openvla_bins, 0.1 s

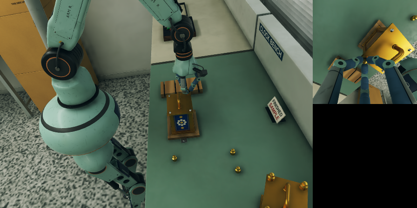R 124 -60 936, 16 73 66, -97 23 -2, 10, tips 0 -13 146, 11 7 146, -11 6 146. Base. Camera 755, -17 -73 -66

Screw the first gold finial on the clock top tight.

128 128 127 121 100 102 29 128 128 128 128 128 128 128 128 128 128 128 128
